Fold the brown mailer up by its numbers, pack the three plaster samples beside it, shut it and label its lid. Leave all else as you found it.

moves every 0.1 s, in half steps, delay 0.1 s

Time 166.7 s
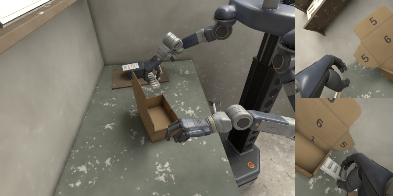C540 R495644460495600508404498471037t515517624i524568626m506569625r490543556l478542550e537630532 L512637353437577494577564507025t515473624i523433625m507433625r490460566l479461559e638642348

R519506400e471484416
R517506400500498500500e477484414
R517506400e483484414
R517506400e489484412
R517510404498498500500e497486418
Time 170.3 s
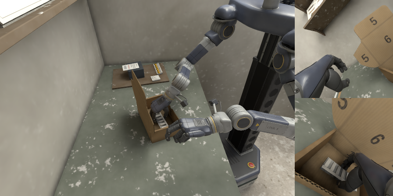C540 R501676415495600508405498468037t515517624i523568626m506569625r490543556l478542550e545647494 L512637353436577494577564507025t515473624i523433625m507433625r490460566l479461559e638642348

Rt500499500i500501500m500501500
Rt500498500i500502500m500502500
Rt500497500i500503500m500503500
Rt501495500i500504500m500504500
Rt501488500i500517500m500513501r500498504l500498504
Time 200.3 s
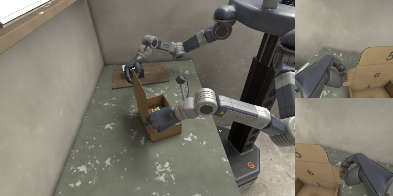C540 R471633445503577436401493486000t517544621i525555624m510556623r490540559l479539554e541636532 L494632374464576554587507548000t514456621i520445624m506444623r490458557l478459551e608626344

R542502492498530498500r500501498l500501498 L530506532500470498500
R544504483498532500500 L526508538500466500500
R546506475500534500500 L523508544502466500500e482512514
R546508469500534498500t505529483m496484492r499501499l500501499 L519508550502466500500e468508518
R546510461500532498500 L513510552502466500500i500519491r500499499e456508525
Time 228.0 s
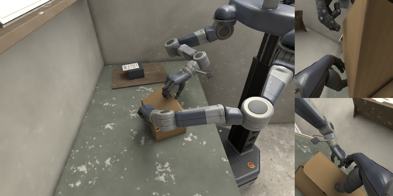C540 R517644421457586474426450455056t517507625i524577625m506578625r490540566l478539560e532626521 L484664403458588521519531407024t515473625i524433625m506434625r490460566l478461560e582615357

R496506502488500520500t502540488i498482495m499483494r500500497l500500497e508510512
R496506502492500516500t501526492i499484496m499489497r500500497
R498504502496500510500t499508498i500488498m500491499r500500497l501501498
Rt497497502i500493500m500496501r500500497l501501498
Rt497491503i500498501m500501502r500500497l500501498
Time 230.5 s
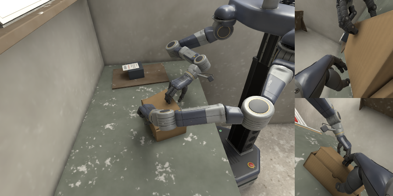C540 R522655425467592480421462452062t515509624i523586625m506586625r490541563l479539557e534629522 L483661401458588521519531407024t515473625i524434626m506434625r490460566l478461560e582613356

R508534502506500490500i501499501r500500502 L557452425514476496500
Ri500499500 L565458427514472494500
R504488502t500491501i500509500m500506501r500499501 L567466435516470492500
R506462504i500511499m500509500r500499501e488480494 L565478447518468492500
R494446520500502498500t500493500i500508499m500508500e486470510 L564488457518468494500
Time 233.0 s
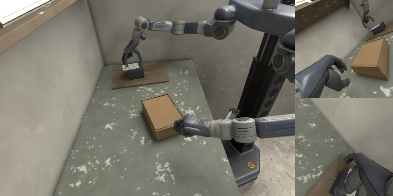C540 R465638509515599502405515473080t515500624i524595625m507595626r490540566l479539559e544606557 L524647368456587523577550460024t515473625i524434625m506434625r490460566l478461560e641606333

R439498589506508488500
R451514573504508490500
R470536542
R488538518502502500500
R498520506
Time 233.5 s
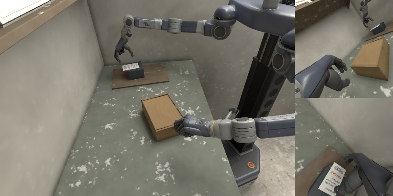C540 R451641529525597504405525479080t515500624i524595625m507595626r490540566l479539559e537601548 L523647368456587523577550460024t515473625i524434625m506434625r490460566l478461560e641606333

hold
R504500500502500500500
hold
hold
hold
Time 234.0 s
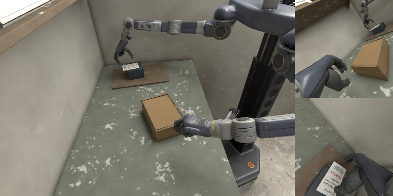C540 R450644530525597506405526480080t515500624i524595625m507595626r490540566l479539559e537602548 L524647368456587523577550460024t515473625i524434625m506434625r490460566l478461560e641606333

R502496500 L502500500
hold
hold
hold
R502518498t500501500i500498501m500499500
R502536496500502500500e500512498
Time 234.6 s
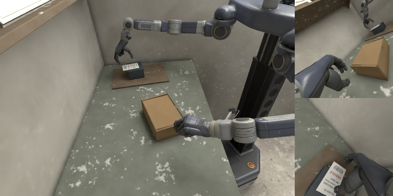C540 R450644530525597506405526480080t515500624i524595625m507595626r490540566l479539559e537602547 L524647368456587523577550460024t515473625i524434625m506434625r490460566l478461560e641607333

R502542496
R502540498
R502540498
R502536500t500504500i500498500m500496500
R504522500500500498500t500512500i500490500m500488500
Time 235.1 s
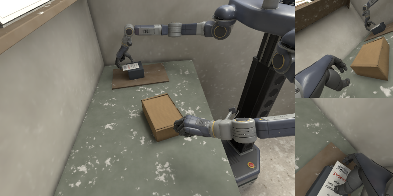C540 R450655529525597505405526481078t515501624i524593626m507594626r490540566l479539559e537607547 L524647368456587523577550460024t515473625i524434625m506434625r490460566l478461560e641606333

R506506500500500494500
R506498500500500494500t500504500i500492500m500495500
R506498500502500494500t500502500m500497500
R506498502502500494500t500503500i500500499
R508498502502500494500t500502500i500499500
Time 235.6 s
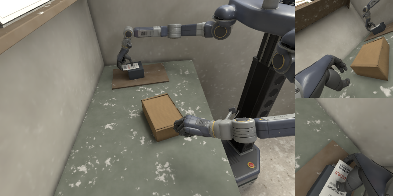C540 R451658529530595506407530481057t515511624i524582626m507583626r490540566l479539559e536608545 L524647368456587523577550460024t515473625i524434625m506434625r490460566l478461560e641606333

R508498500500500496500t500503500i500497500m500498500
R506498500500500496500t500499500i499500500m500499500
R504492500t500505499i500498499m500497499r500500499
R502484500t500503500i500497500m500497500r500500501
R502480500i500498500m500498500r499500500
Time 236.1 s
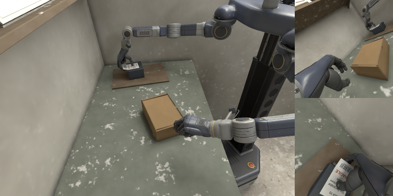C540 R452657529534594506408534481051t515514624i524580625m506580625r490540566l479539559e535606544 L524647368456587523577550460024t515473625i524434625m506434625r490460566l478461560e641606333

R504480500500500504500t500507500i500496500m500496499r500500498l500500498
R508482502t499500500i500499500m500499500r500501500l501500500
R508484504500500504500t500504500i500497500m500497500r500500499
R508484502498500506500t500502500i500497500r500500501l500500501
R508486500t500502500i500499500m500499500
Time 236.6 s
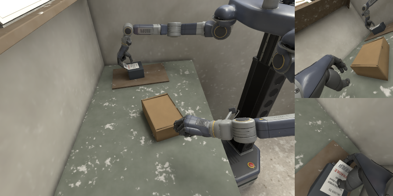C540 R452653529531595506407532481042t515519624i524576625m506576625r490540565l479539559e536605546 L524647368456587523577550460024t515473625i524434625m506434625r490460566l478461560e641606333

R508490500498500504500t500507499i500497500m500497499r500500499l500500499
R506492502500500504500t500504500i500495500m500495500r500500501l501500500
R504496502500500504500t500503500r500500501
R502498500498500504500t500502500i500495500m500496500r500500501l500500501
R500500500498500506500t500503500i500495500m500495500
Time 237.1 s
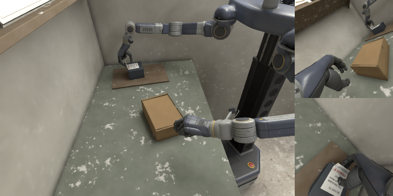C540 R453651529527596506406528481030t515525624i524570625m506570625r490540566l479539559e539606550 L524647368456587523577550460024t515473625i524434625m506434625r490460566l478461560e641606333

R498500500i500495500
R498500498500500504500t500503500i500495500m500496500e502496502
R498500498500500506500t500503500i500495500m500495500
R498500500498500506500t500503500i500495500
R500500500498500504500t500503500i500495500m500496500 L502498500
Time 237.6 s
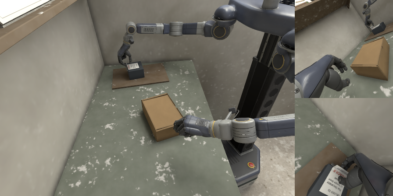C540 R452651529523597505405523481020t515529624i524563625m506564625r490540566l479539560e540607551 L524647368456587523577550460024t515473625i524434625m506434625r490460566l478461560e641607333

R498500498t500503500i500496500m500495500
R496500498t500504500i500495500
R496500498t499504500i500495500m500495500
R498500500t499504500i500494500m500495500
Rt500504500i500495500m500495500
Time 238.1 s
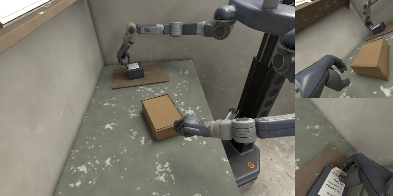C540 R451652529521598504404522480007t515534624i524555626m506557625r490540566l479539560e540607551 L523647368456587523577550460024t515473625i524434625m506434625r490460566l478461560e641606333

Rt500504500m500495500
Rt500504500m500497500
R504496500t500501500i499498499m500499500
R512486502t501505498i499496498m500498498r500500499l500500499
R522472504t501509497i499494498m499496497r500500497l501500497
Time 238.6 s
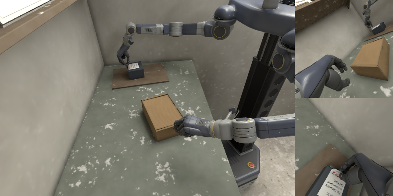C540 R451651529521598504404521480000t515537625i524551626m507552626r490540566l479539560e540607551 L524647368456587523577550460024t515473625i524434625m506434625r490460566l478461560e641606333

R528466506t501512496i498494498m499495497
R530468506500500498500t501511496i498494498r500500497l501501497
R530464506m500497499r500500497l501500497
R530460506r500500497l500500498
R530458506500500498500r500500497l500500498
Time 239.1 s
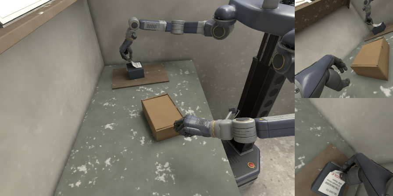C540 R457643530521598504404522480000t515539624i524550625m506551624r490540562l479540556e543605556 L524647368456587523577550460024t515473625i524434625m506434625r490460566l478461560e641607333

R530456506
R532452506500500498500m500496498r500501497l500501498e510476514
R532452502e510470514
R532456474500498498500
R531460446m499496498r500501498l500501499
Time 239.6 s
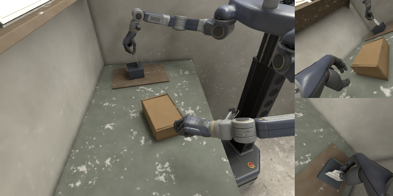C540 R465631531523597504405523481000t515539624i524550625m507551625r490541558l479540553e547600561 L524647368456587523577550460024t515473625i524434625m506434625r490460566l478461560e641606333

R533472422
R537484412500498500500
R541494408r499502499l500501499e486496486
R543498406500498498500e480492480
R543500404500496498500e476496474 Le498504500
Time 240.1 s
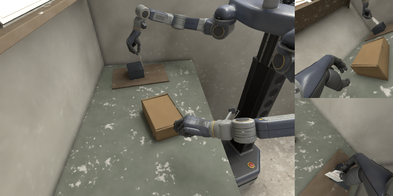C540 R474625511523597505405523479000t515539624i524550625m506551625r490542556l478541551e545598559 L523647368456587523577550460024t515473625i524434625m506434625r490460566l478461560e641606333

R543502402e474498470
R541500402500498500500e472494466
R543500402500498500500e468496456
R543498402500498500500e465494452
R543500404500498500500e465494448
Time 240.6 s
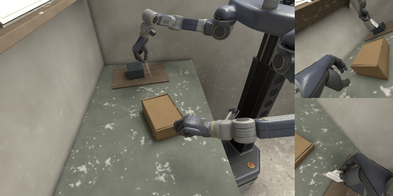C540 R485626484523597506406524477000t515539624i524550625m506551625r490543556l478542551e538596550 L524647368456587523577550460024t515473625i524434625m506434625r490460566l478461560e641607333

R541502404498496500500e465494440
R541502404e467488436
R543504404500498500500
R543504404500498500500
R541504404
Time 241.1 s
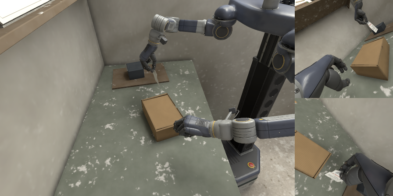C540 R497626457523597506406524475000t515539624i524550625m506551625r490543556l478542551e529594534 L524647368456587523577550460024t515473625i524434625m506434625r490460566l478461560e641607333

R541504404500498500500e479490416
R543504405500496500500e485484418
R543504406498496500500
R543502404
R539504412500498500500
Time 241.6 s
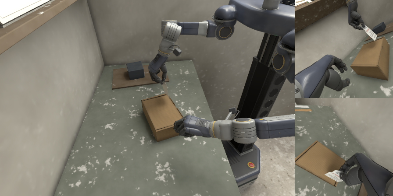C540 R507628433523597507407524472000t515539624i524550625m506551625r490543556l478542551e524591511 L524647368456587523577550460024t515473625i524434625m506434625r490460566l478461560e641607333

R525502446
hold
hold
hold
hold
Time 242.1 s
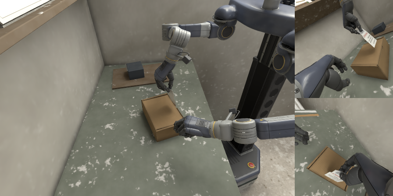C540 R513628418523597508407524471000t515539624i524550625m506551625r490543556l478542551e524591499 L524647368456587523577550460024t515473625i524434625m506434625r490460566l478461560e641607333

hold
hold
R500500504
hold
hold
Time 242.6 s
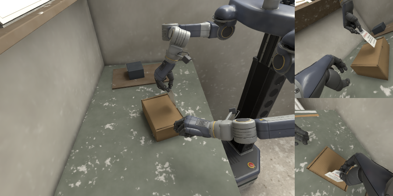C540 R513629418523597507407524471000t515539624i524550625m506551625r490543556l478542551e524591499 L524647368456587523577550460024t515473625i524434625m506434625r490460566l478461560e641607333

hold
R502498502
R500508502
R494526500e500508502
R486536498
R478534496
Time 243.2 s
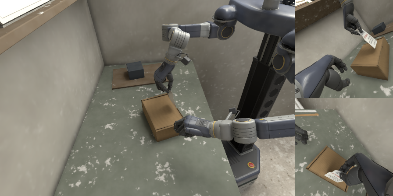C540 R512631418523597507407524471000t515539624i524550625m506551625r490543556l478542551e524592499 L524647368456587523577550460024t515473625i524434625m506434625r490460566l478461560e641607333

R472530494
R470530494
R472530494
R474532494t501509497
R476534494
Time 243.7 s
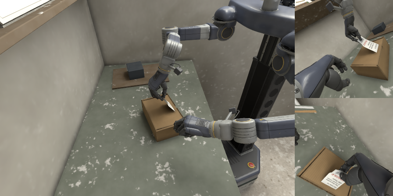C540 R505640416523597508407524471000t515539624i524550626m506551625r490543556l478542551e524597498 L524647368456587523577550460024t515473625i524434625m506434625r490460566l478461560e641607333

R478538494e502512494
R480540496
R482540496
R488532498t500505499i499497499m500498499
Rt501500500i500501500m500499500
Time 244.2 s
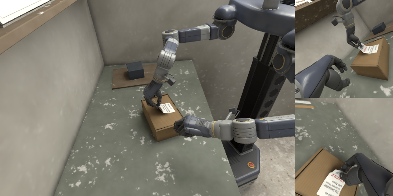C540 R498651414523597508407524471000t515539624i524550626m506551625r490543556l478542551e525601496 L524647368456587523577550460024t515473625i524434625m506434625r490460566l478461560e641607333

R500500502t500499500i500502500m500502500
Rt500497500i500503500m500503500
Rt500496500i500504500m500504500
Rt500492500i500513500m500510500r500499502l500499501
Rt500489500i500515500m500516500r501496503l501498505
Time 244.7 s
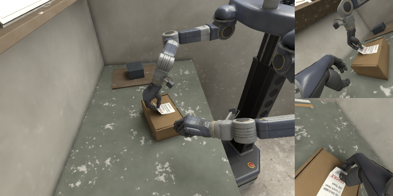C540 R498653413523597507407524471003t515536624i524554626m506554625r490543556l478542551e525602495 L524647368456587523577550460024t515473625i524434625m506434625r490460566l478461560e641607333

Rt500493501i500510500m500516500r500499505l500499503
Rm500513500r500499504l501499505
Rt500499500r500501505l501499504
R492498500m500499501
R478498496m500495501r500500503l500499502
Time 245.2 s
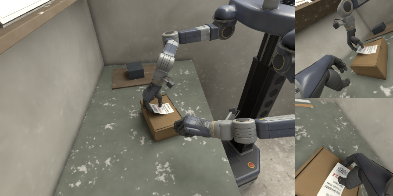C540 R498653413523597507407524471029t515527625i524567626m506574625r490541562l478540557e525602495 L524647368456587523577550460024t515473625i524434625m506434625r490460566l478461560e641607333

R470492492498500504500i500501499m500494500
R468482492494500512500r500500502l500500501
R486484498492500520500t500501500i500499500m500499500r500500501
R522498510492500526500t501505499i500496500m500498499r500499500l501500500
R544516517492500526500t501509498i499494499m500496499r500500497l501500497e496510538
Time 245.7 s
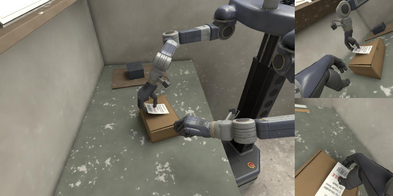C540 R491651411517598505406518471026t515527624i524567625m506568625r490541565l478539559e525601495 L524647368456587523577550460024t515473625i524434625m506434625r490460566l478461560e641607333

R542526516494500520500t501510498i499495499e498510528
R528532512496500512500i499496499m500496499r500500497e500514514
R516534506t499493502i501505501m500501501r500500502l500500502
R508526504i501507502r500500502l500500502
Ri501506501
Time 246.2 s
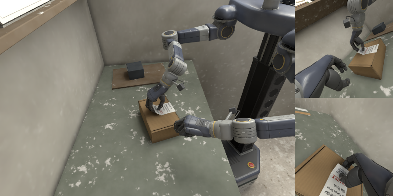C540 R498657414499600500405499470013t516535623i523562624m506563624r490540563l479539557e525605502 L524647368456587523577550460024t515473625i524434625m506434625r490460566l478461560e641607333

R508496504t500495501i501504501r500500502l500500501
R516480508i501504501m500501500l500500501
R528476512i500501500
R544488515t500501500i500498500
R542506516t500501500e500502508
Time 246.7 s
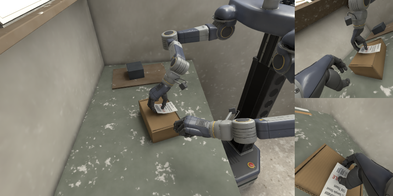C540 R502655415500600500405500470025t515527625i524568626m506566625r490540566l479539559e524605503 L524647368456587523577550460024t515473625i524434625m506434625r490460566l478461560e641607333

R526524510i500498500e500506506
R510526504
R502514502
hold
hold
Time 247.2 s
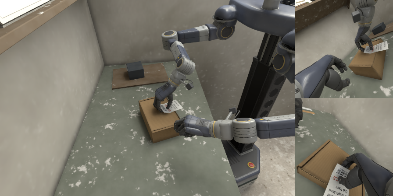C540 R508658416499600499405499470023t515528624i524566626m506566625r490540566l479539559e524606504 L524647368456587523577550460024t515473625i524434625m506434625r490460566l478461560e641607333

Ri499500500
Rt501500500
L500498504
hold
hold
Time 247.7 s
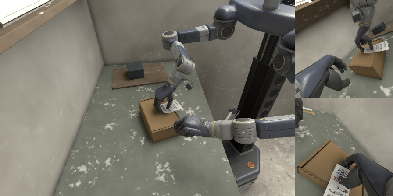C540 R508658416500600499405499470023t514528624i523566626m506566625r490540566l479539559e524606504 L524647368456587523577550460024t515473625i524434625m506434625r490460566l478461560e641607333

Ri500500499
Rt502499500
R500502506t502495500i500504500m500504500 Lt500504500i500496500m500496501
R500476508t502484500i500513500m500513500 L500500502t500512500i500488500m500487501
R500446514t501473500i500520501m500523500 Lt500520500i500480500m500480500
